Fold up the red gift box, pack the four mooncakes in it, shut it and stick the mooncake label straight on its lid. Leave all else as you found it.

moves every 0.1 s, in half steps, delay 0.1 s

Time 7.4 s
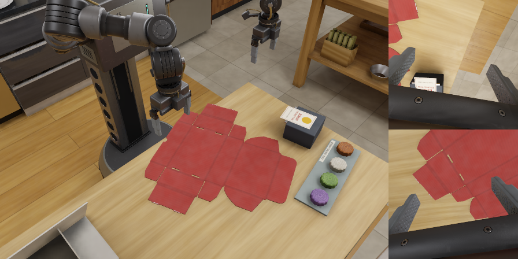C547 R472680424500600500570500572110e412600439 L555682513500600500570500572110e538600573

hold
B505500504
B516500512
B526500519
B527500519
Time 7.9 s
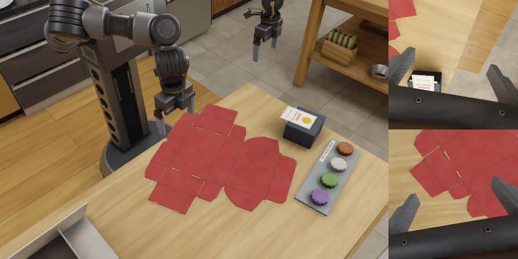C547 R480680422500600500568500574110e420600435 L559681514500600500568500574110e542600573

B517500513
hold
hold
hold
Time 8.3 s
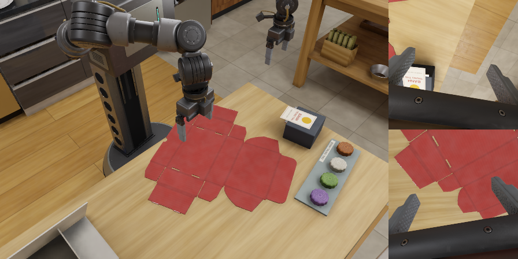C547 R489681419499600501566500575110e426600432 L567683513499600501566500575110e545600573

hold
hold
hold
hold
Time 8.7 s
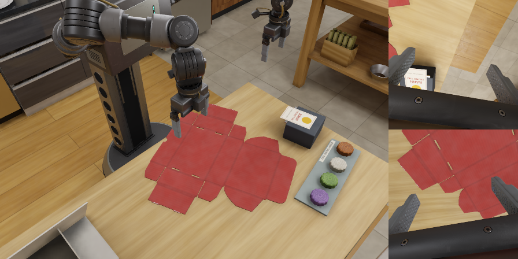C547 R488681420500600500566500575110e426600432 L565682514500600500566500575110e545601573

hold
hold
hold
R491518509500482500460 L486514479498510500460
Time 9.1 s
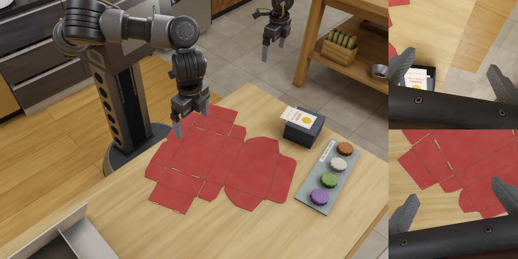C547 R487680421500600500566500575110e426600432 L564681514500600500566500575110e545600573

R476534521500462500460 L467528455496522500460
R457546533500442500460 L438540430492536499460
R446554538500432500460 L420548410490546497460
R442560544502426500460e463508476 L411556401488552497460e485524431
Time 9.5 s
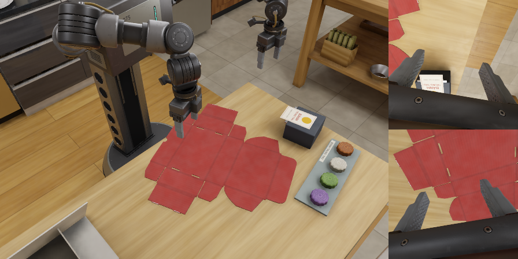C547 R480688426500600499537501593064e420601428 L554688502500600495580502560070e545604566

R445562546502424500460e467520471 L412560397488554497466
R446562544500426500460e470530467 L415558399488554497500
R446562544500426500465 L411558399488554497500
R446560542500426500500 L411558399488554497500
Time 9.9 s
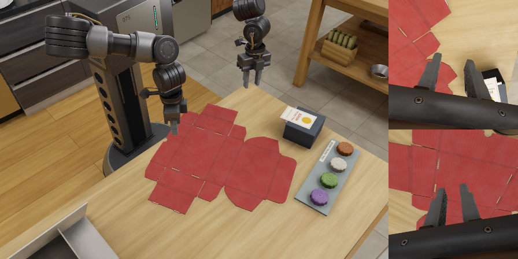C547 R471699434500600500493500600014e415605423 L539699485499599489595504531036e541608554

R446560544502426502500 L410560397488554497500
R446560544502426502500 L412560397486554498500e453546417
R446562544500426500500 L415560399486554500500e447548417
R444562544500424500500e500540480 L415558399488554497500e439552420
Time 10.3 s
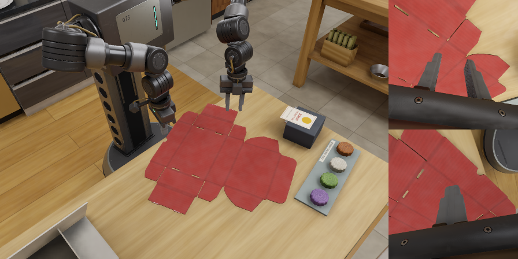C547 R461711442500600500446500584000e412610419 L522710465496598482600504495036e534616537

R446560544500426500500e502552478 L415556401488552497500e435554420
R454552539500436500500 L429548417490542497500
R463542530500448500500 L449534437492532499500
R478524518500468500500 L474518467494518499500
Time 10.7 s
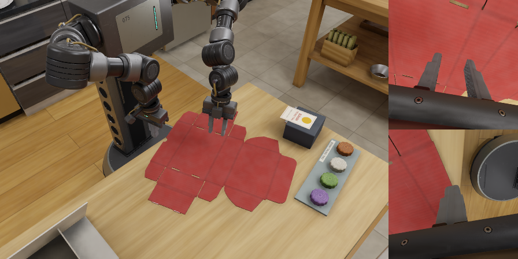C547 R450723450500600500412500547000e413620415 L505721446490597478592501461036e519628520

hold
hold
L500498500
hold
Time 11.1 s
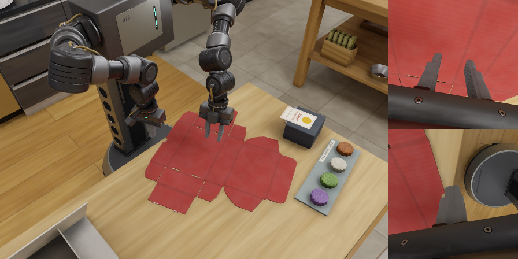C547 R449724452500600500409500541000e413622415 L504722445489597477591500458036e518629519

R500508500 L500512498e506518499
R502524502 L500534500e510542495
R502540502 L502554500
R502546500 L502562500
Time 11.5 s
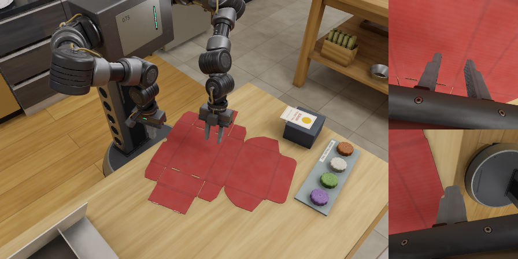C547 R449727452500600500409500542000e414623415 L504726444489597477591500458036e519633519

R502536498 L500554500
R500518500 L498536500
L500520500
R500500502500500500500 L500516502
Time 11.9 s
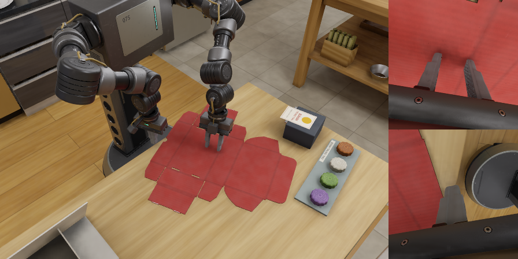C547 R449733451500600500409500542000e416629414 L504735444489597477591500458036e519641518

L500516502
L500522500e504524500
L500524500e504528500
hold
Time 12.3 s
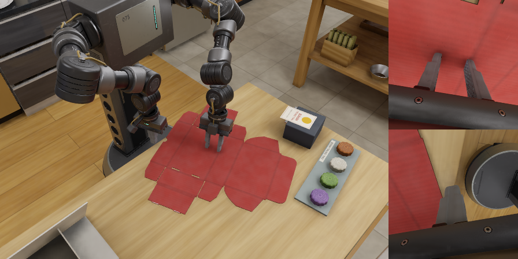C547 R449733452500600500409500542000e416629414 L504736444489596476591500458036e519643518

hold
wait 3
R504500496
R503502494
hold
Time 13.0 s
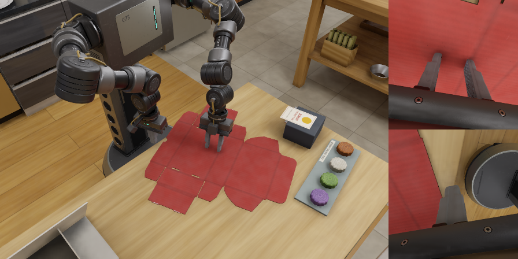C547 R449733452500600500409500542000e416629414 L504736444489596476591500458036e520644518

hold
hold
R504512498
R506522497
R510526495
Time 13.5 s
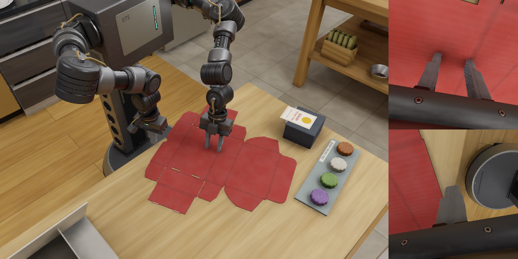C547 R449734452500600500409500542000e417631413 L504736444489596476591500458036e520644518

R513522493e506524495
R515514492e501524494
R513506493e497520494
R515502490
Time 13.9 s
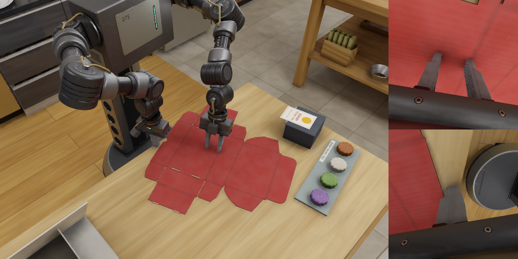C547 R451737451500600500409500542000e418634413 L504736444489596476591500458036e520644518

R515500490
R511492493
R511482493
R515470492
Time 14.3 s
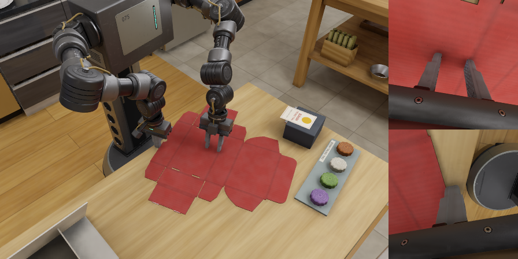C547 R452737450499600500409499542000e417635413 L504736444489597476591500459036e520644518

R519462490
R531454487
R533454484
R503474490
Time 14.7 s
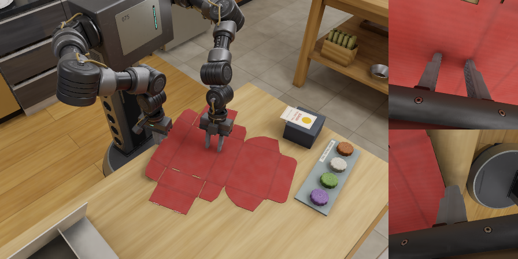C547 R454730449499600500409499542000e416630413 L505736444490597476591499459036e520644518

R467506495
R457542491
R472564483e484544486 L498524502
R502554480497500492500
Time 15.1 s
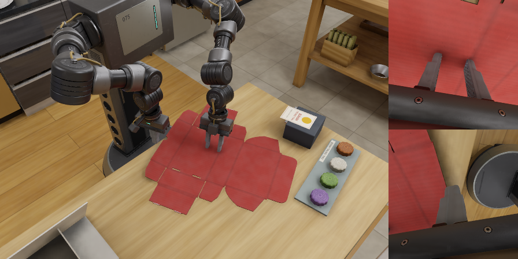C547 R451730448500600500409500542000e412630412 L505736444489596476591500459036e520644518

R522522482492500483500
R533482484487500471500
R535456484484502463500
R548446477482502460500
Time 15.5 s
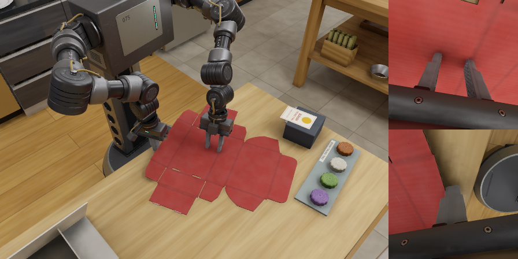C547 R452735445509599495409510541000e409635410 L505736444489596476591500459036e520644518

R559450472484500460500
R571462466486500467500
R577474464492500479500
R571496466497502494500e527498507
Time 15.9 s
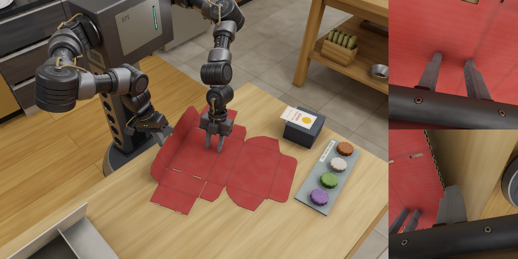C547 R462725440535592484416538539000e404632409 L505736444490596476591499459036e520644518

R565510469503500506500
R552522474508500517500
R540528480511500523500
R531530485511500523500
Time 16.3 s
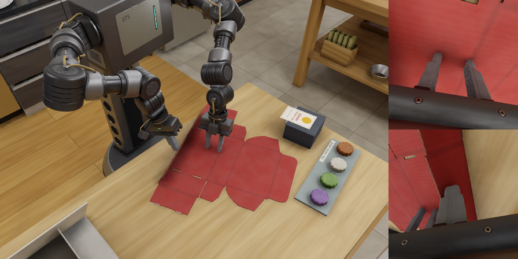C547 R472726435532594486415534539000e409632410 L505736444490596476591500459036e520644518

R521530488508500519500
R513528491
R509532493500502504500
R505536493
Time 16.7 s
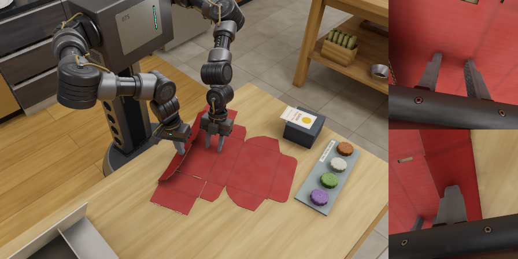C547 R476729434519598492411521541000e416633413 L505736444490596475591499459036e520644518

R503540494
R502546496
R502550496502500504500
R500548496
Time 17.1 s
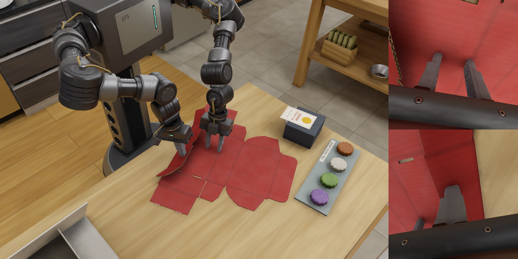C547 R477731433521597490412523541000e417635412 L505736444490596475591499459035e520644518

hold
hold
hold
hold
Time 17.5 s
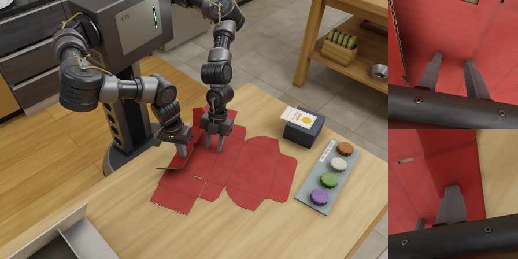C547 R478732433522597490412524541000e417636412 L505736444490596475591499459035e520644518

hold
hold
hold
hold
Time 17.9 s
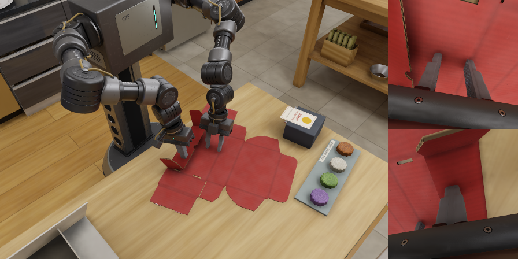C547 R478733433521597490412524541000e417637412 L505736444489596475591499459035e520644518

hold
R484508502505500508500
R474486503505500510500e488476499
R460460502507498509500e472458499
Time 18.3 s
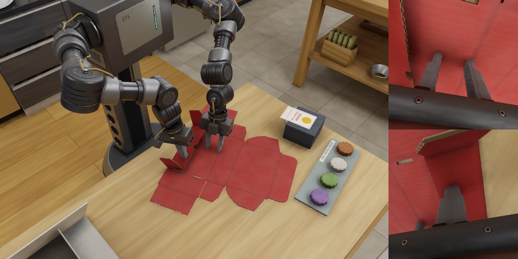C547 R478733433521597490412523541000e417636412 L505736444489596475591500459035e520644518

R448440500505498510500
R427452494505498510500
R410480484505500508500
R411510455507500507500
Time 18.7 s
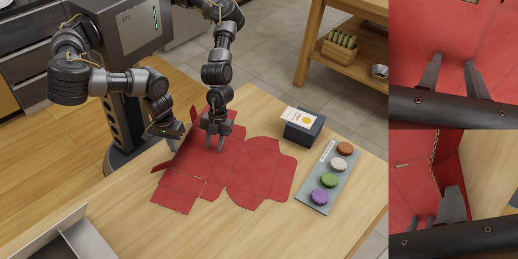C547 R465723433515599494410516541000e404628410 L505736444489596476591500459035e520644518

R430526429507498507500
R465530413507498507500
R499522416505498508500e487512495
R527512433507500507500e526502503
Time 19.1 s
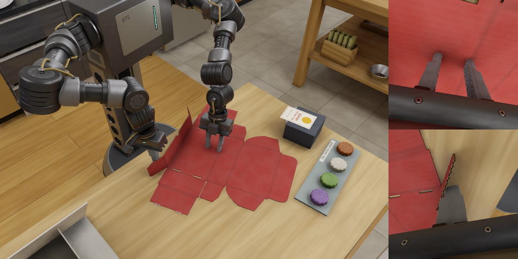C547 R453727420511599499409510540000e393633407 L505736444490597476591500459035e520644518

R543504455509500509500
R556502476511500511500
R565502489513498513500
R568502513515498512500
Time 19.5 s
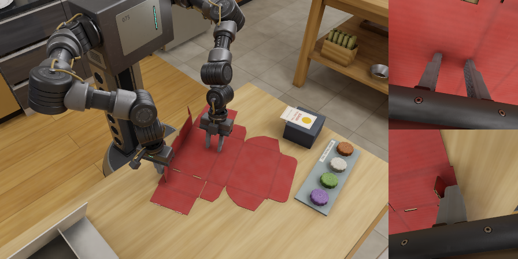C547 R462728412504600506409502540000e406633409 L505736444490596476591500459035e520644518

R566500531515498510500
R549500543513500511500
R531498545511498511500
R513498549511498511500
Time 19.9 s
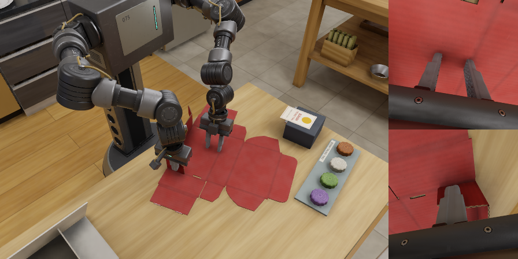C547 R472727417497599514408492539000e417634413 L505736444489596476591500459035e520644518

R502498552511498509500
R488500554511498509500
R479504547511498509500e500498500
R483504528
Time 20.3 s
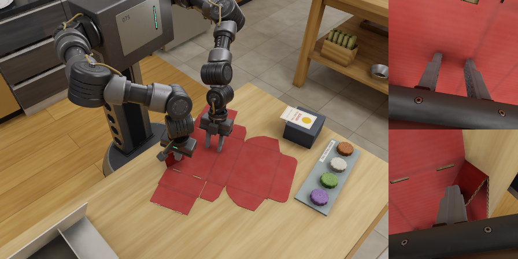C547 R472726428491597521409483537000e422634415 L505736444489596476591500459035e520644518

R495500509
R503478494498502498500
R505456489493502495500
R489448495491502491500
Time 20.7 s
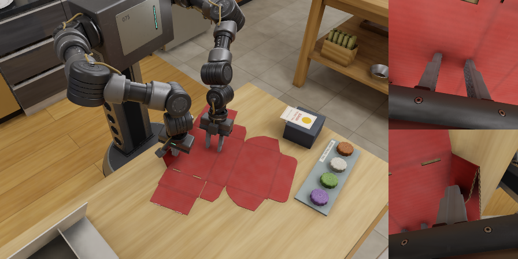C547 R471724431489597523409481537000e420631415 L505736444489596476591500459035e520644518

R468460505489502489500
R438482519487502487500
R423504528487502487500
R444532522489502489500
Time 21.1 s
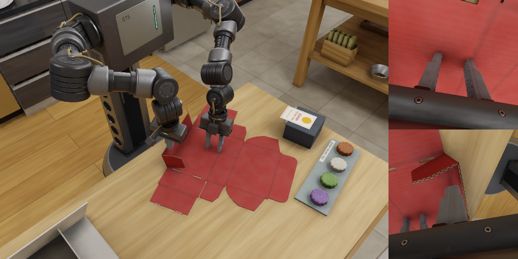C547 R462717433498599514408492539000e406627411 L505736444489596476591500459035e520644518

R483550508491502491500
R525540489493500495500e518516500
R550512477
R541470471495500494500
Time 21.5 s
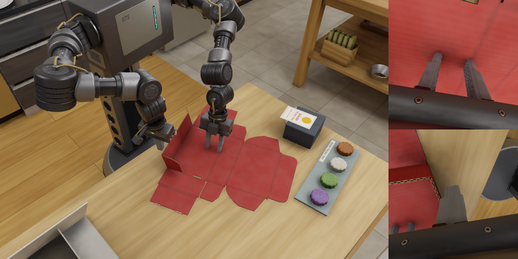C547 R459724435503600509408499540000e404631409 L505736444490596476591500459035e520644518

R518444466493502489500
R511452438490502483500
R520478405488500481500
R533502376486500479500e463512490
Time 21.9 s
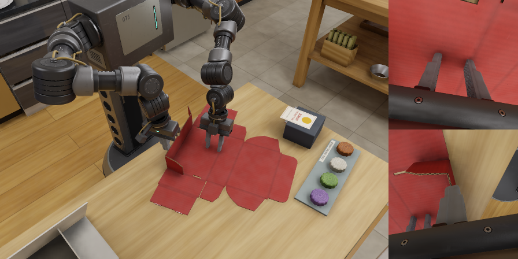C547 R464715426511599503409509541000e400627410 L505736444490596476591499459035e520644518

R540512363486502477500e471518491
R554524367483502476500
R572534380483502476500
R594548401483502476500
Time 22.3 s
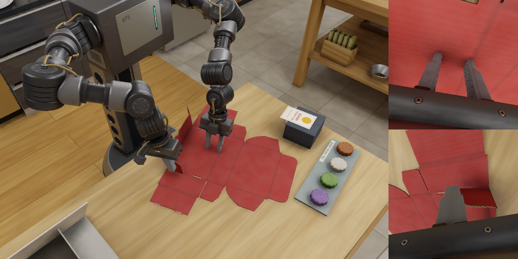C547 R473718401526596493412527539000e398632408 L505736444490596476591500459035e520644518

R606556422483502476500
R595552446486500479500e559546506
R572540460488500485500
R542522479493500491500
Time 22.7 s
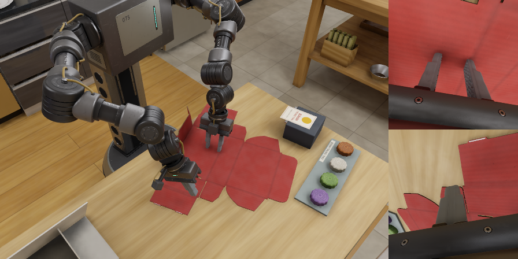C547 R489726388538591485417541537000e406640408 L505736444489596476591500459035e520644518

R517514492
hold
hold
hold
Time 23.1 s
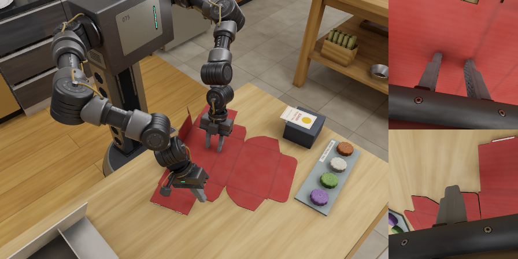C547 R494729385541589482418545536000e410643409 L505736444490596476591500459035e520644518

hold
hold
R502506500
hold
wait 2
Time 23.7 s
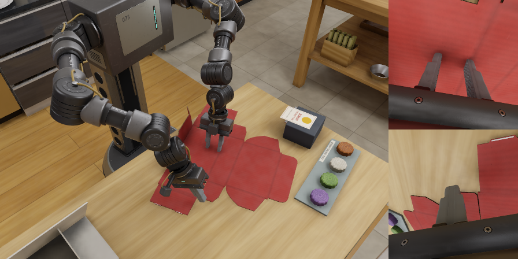C547 R494729386542589482418545536000e410643409 L505736444489596476591500459035e520644518

R504524498
R504544498
R506548501
R507532505
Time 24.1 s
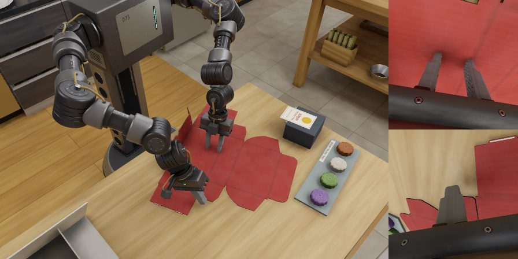C547 R494735386541589482418545536000e411647409 L505736444489596476591500459035e520644518

R509516511
R507508513
R510504515
R510504515
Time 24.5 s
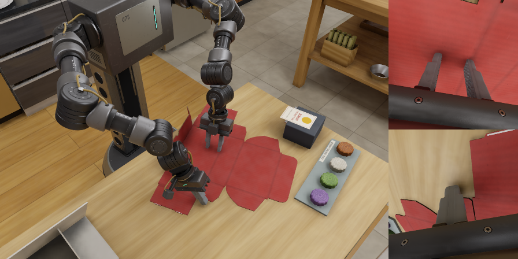C547 R495736388542589482418545536000e412648409 L505736444490596476591500459035e520644518

R507496509
R507486509
R507474513
R510464517
